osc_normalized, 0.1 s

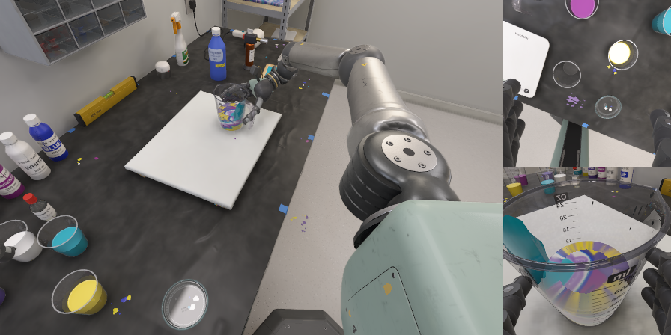R 313 -739 99, 75 52 -41, 58 -82 1, 115, tips 0 -67 146, 23 66 146, 0 66 146, -23 66 146. L 557 -56 324, 0 0 -100, 0 -100 0, 126, tips 0 76 145, 23 -74 147, 0 -74 147, -23 -74 147. Camera 274 -22 627, -3 -65 -76, -100 -2 5

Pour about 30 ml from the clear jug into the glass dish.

[0.026, 0.019, -0.006, 0.000, 0.000, 0.000, -0.71, 0.000, 0.015, 0.001, 0.000, -0.025, -0.004, 0.000, -0.025, -0.004, 0.000, -0.025, -0.004, 0.000, 0.000, 0.000, 0.000, 0.000, 0.000, -1.00, 0.000, 0.000, 0.000, 0.000, 0.000, 0.000, 0.000, 0.000, 0.000, 0.000, 0.000, 0.000]
